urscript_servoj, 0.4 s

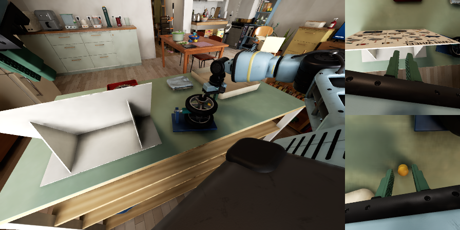R joints -32 111 49 81 102 -75 27, 511 -546 21, 1 1 -100, 35 94 1, 38. L joints 154 25 -83 99 -81 84 50, 506 24 343, 46 -25 -85, -48 -87 0, 15. Torso joints 343. Base. Camera 202 -49 429, 59 -43 -68, -59 -81 0
servoj([-0.5609, 1.9331, 0.8542, 1.4135, 1.7873, -1.3125, 0.4766]) # right
rq_move(167) # right
servoj([2.6940, 0.4284, -1.4508, 1.7280, -1.4118, 1.4616, 0.8697]) # left
rq_move(220) # left
set_torso([0.343])
set_base([0.000, 0.000, 0.0000])

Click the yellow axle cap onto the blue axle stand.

servoj([-0.5712, 1.9353, 0.8507, 1.4131, 1.7879, -1.2980, 0.4772]) # right
set_base([0.000, 0.000, 0.0002])
